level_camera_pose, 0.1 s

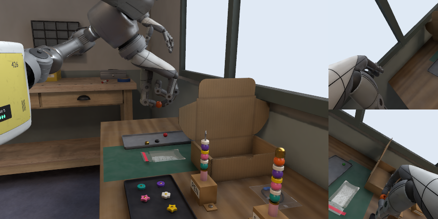R -15 131 590, -3 99 12, 98 1 22, 2, tips 18 38 121, 19 65 123, 7 48 68, -11 46 61. L -33 -15 1138, 0 100 0, -100 0 -2, 104, tips 9 10 133, 25 -112 135, 6 -113 135, -11 -113 131. Camera 323, 0 23 97, 100 0 0
R496533398497599512598501522002t500500500i500500500m500500500r500500500 L492496534500600500400500498104t500500500i500500500m500500500r500500500

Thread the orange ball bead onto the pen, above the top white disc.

R506531387499599512600500509000t500507498i501493496r500499500
